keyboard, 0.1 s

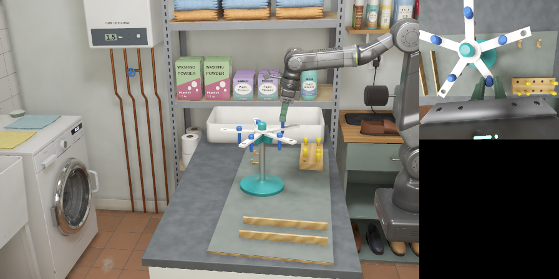R 249 543 1626, -18 98 1, 16 1 99, 19. Base. Camera 819, -1 36 93, 100 4 0

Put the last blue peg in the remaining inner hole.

> f5 x19
